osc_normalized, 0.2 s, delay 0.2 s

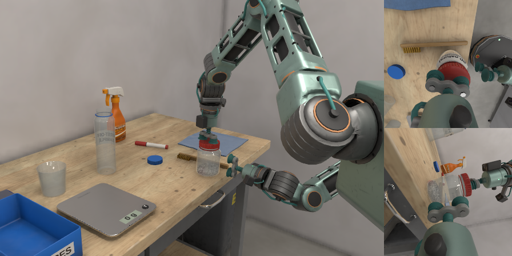R 487 257 951, 79 61 0, 0 0 100, 40. L 556 315 1006, 0 2 -100, -84 -54 -1, 0. Camera -448 586 1412, 92 -20 -33, -20 -98 4

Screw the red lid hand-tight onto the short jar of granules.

[0.017, 0.022, -0.009, -0.005, 0.001, 0.000, -1.00, 0.000, 0.000, 0.000, 0.000, 0.000, 0.000, 1.00]
